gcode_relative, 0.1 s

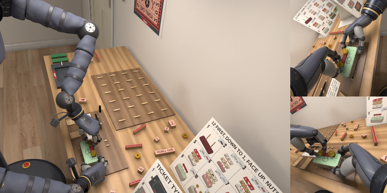R 488 -27 38, -47 67 -57, 82 58 0, 45, tips 16 15 124, 24 76 125, 6 75 125, -10 43 56, -22 42 51. L 454 44 73, 0 0 -100, -99 16 0, 15, tips 15 -32 124, 23 -63 125, 5 -61 124, -10 -40 60, -21 -40 54. Base. Camera 730 -555 882, -8 77 -64, 98 18 10

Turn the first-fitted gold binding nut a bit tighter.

T1 G91 G1 X0.0 Y0.0 Z0.0 A0.0 B0.0 C0.0 S30.4
T2 G91 G1 X0.0 Y0.0 Z0.0 A-0.4 B0.0 C-11.2 S0.1
T2 M100 (thumb) -1.0 2.2 2.1
T2 M100 (index) 0.0 -0.8 1.1
T2 M100 (middle) 0.1 -0.8 1.0
T2 M100 (little) -0.3 -0.3 -1.4
